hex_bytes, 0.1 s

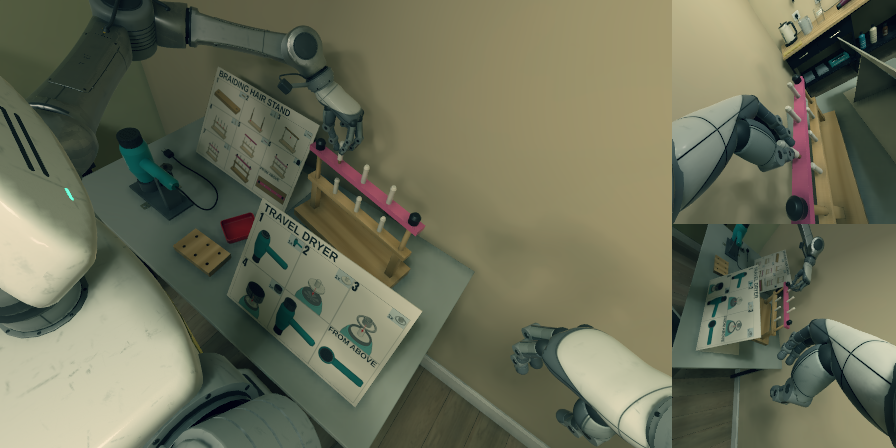R 289 400 95, 25 96 7, -31 1 95, 43, tips 14 21 134, 26 80 136, 7 80 135, -11 44 71. L 72 544 669, 7 100 -3, -90 8 42, 2, tips 17 -41 134, 26 -58 135, 6 -61 135, -11 -47 60. Base. Camera 861, 9 78 62, 99 -11 0

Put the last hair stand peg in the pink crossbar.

8008008008008008009408008008008008008008008008008008008007FD800817800800800FF0800800800800800800800800800800800800800800800
